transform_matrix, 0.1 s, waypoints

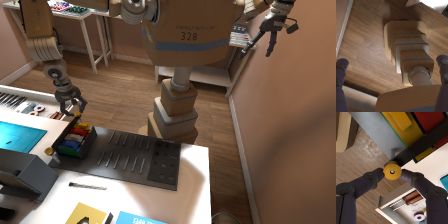R 84 -586 120, -2 0 -100, 31 -95 -1, 19, tips 0 -18 146, 0 17 146. L 280 144 438, 0 0 -100, 0 -100 0, 126, tips 0 75 146, 0 -74 147. Base. Camera 683 -430 689, -61 33 -72, 37 92 11
right matrix: 0.950 0.312 -0.018 0.084 0.312 -0.950 0.001 -0.586 -0.017 -0.006 -1.000 0.120; gripper: 0.019; thumb: 0.000 -0.018 0.146; index: 0.000 0.017 0.146
left matrix: 1.000 0.000 -0.002 0.280 0.000 -1.000 0.003 0.144 -0.002 -0.003 -1.000 0.438; gripper: 0.126; thumb: 0.000 0.075 0.146; index: 0.000 -0.074 0.147
base: 0.000 0.000 0.000

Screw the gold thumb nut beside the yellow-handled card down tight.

right matrix: 0.955 0.296 -0.012 0.089 0.296 -0.955 0.003 -0.585 -0.010 -0.007 -1.000 0.120; gripper: 0.003; thumb: 0.000 0.001 0.137; index: 0.000 -0.008 0.134
left matrix: 1.000 0.000 -0.001 0.281 0.000 -1.000 0.002 0.144 -0.001 -0.002 -1.000 0.438
base: 0.001 0.000 0.001
